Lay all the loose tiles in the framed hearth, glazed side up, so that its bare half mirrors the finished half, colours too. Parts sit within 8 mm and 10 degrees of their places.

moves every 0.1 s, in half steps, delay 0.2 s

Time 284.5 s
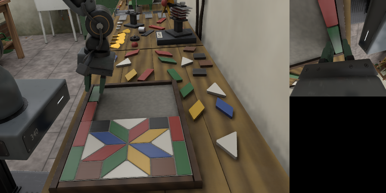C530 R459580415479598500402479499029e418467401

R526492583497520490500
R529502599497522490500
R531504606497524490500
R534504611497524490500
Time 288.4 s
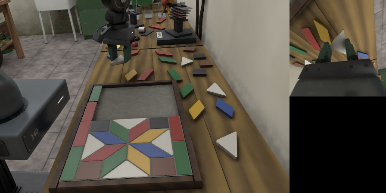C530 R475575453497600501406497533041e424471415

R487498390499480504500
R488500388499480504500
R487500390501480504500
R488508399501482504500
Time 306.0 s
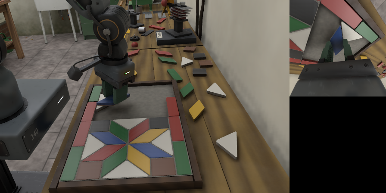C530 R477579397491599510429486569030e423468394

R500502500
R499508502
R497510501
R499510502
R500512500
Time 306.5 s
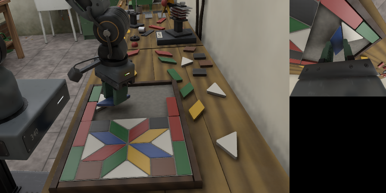C530 R476580397491599510429486569030e424469394

R500512500
R498512499
R497510503498500499510
R497508503500500500504
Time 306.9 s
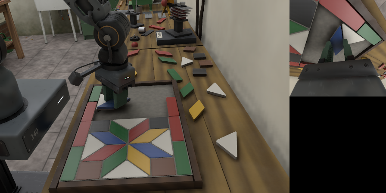C530 R476582397491599510429486569030e425469394

hold
R500500500500500500500
hold
hold
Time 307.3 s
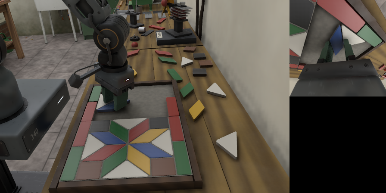C530 R476584398491599510429486569034e426470394

hold
R501486498
R499472502500500500513
R500464517
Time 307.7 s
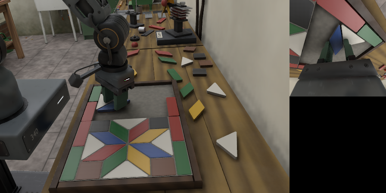C530 R476583398491599510429487569034e426470394

R504468537498502499500
R506480563496504499500
R508494581496504499500
R509500596499504497500
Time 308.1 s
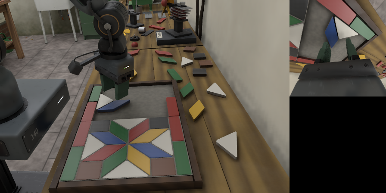C530 R476576405492599509430488570047e421468397

R509502603499506497500
R507502608499506497500
R507502608499504497500
R509500609499504497500
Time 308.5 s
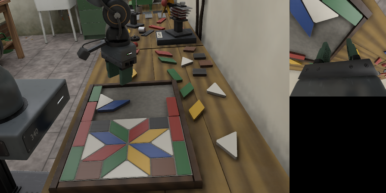C530 R478576426494600507432491573047e423469404

R509502609497506497500
R510502607
R510502607499504497500
R510502607499506497500
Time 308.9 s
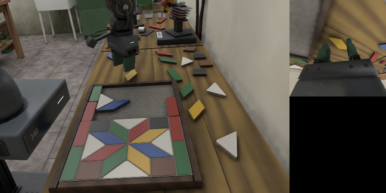C530 R479577446496600505434494575047e425471411

R509502609499506497500
R510502607499504497500
R509502609499504497500
R508502606499504497500
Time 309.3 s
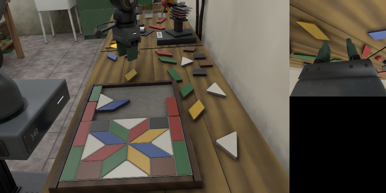C530 R481577471498600503437496578047e430478425

R508504606499506497500
R509510598497506497500
R507514583497504497500
R506516563499504497500
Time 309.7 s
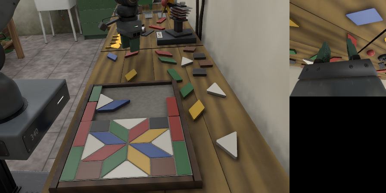C530 R482577491499600502440498580047e432485434

R505516546
R502512524
R501504509
hold
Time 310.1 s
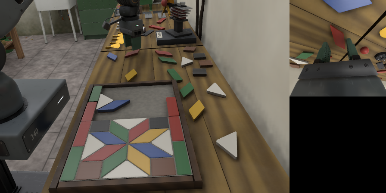C530 R483580503500600500442500581047e435494443

hold
R500512500
R500524500500502500488
R500528500
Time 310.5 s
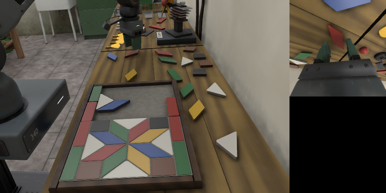C530 R483581503500600501442500581047e435495444

R500522500
R500514500
hold
hold
